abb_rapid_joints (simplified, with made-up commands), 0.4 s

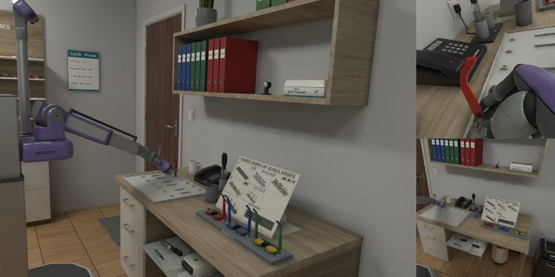R joints -15 66 211 -67 -51 165, 826 54 52, 79 3 -61, -2 -100 -8, 1, tips 15 38 122, 24 54 121, 7 54 123, -8 29 66, -17 31 57. Torso joints 706. Base. Camera -194 -1818 618, 56 82 -15, 83 -56 4
MoveAbsJ [-14.6,65.9,211.3,-66.8,-50.7,164.6], v10, fine, tool0;
g_MoveTo 1.0;
Set_thumb [15.1,38.1,121.9];
Set_index [23.5,54.1,121.0];
Set_middle [6.6,54.1,123.2];
Set_ring [-8.3,28.5,65.9];
Set_little [-17.0,31.0,56.8];
Set_torso [705.6];
Set_base [0.0,0.0,0.0];

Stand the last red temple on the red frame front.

MoveAbsJ [-14.7,66.9,204.4,-67.4,-52.2,162.8], v80, fine, tool0;
g_MoveTo 0.0;
Set_thumb [16.2,50.0,117.7];
Set_index [22.7,50.3,120.1];
Set_middle [5.2,46.8,120.1];
Set_ring [-8.3,28.5,62.9];
Set_little [-16.7,31.1,57.2];
Set_base [0.0,-0.1,0.0];
